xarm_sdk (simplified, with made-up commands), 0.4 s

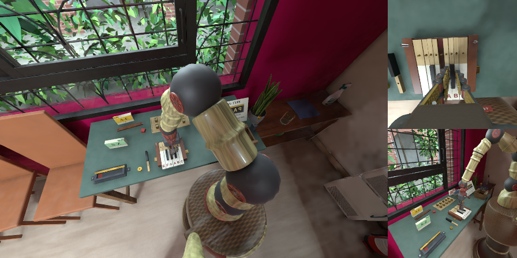R 432 85 57, 0 0 -100, -24 -97 0, 17. Base. Camera 37 159 905, 48 -26 -84, -48 -88 0
arm.set_servo_cartesian([431.7, 85.3, 57.3, -179.8, -0.1, -14.0])
arm.set_gripper_position(107)
base.move(0.0, 0.0, 0.0)

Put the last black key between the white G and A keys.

arm.set_servo_cartesian([431.5, 85.9, 74.7, -179.9, -0.1, -13.9])
arm.set_gripper_position(205)
base.move(-0.1, -0.1, 0.0)
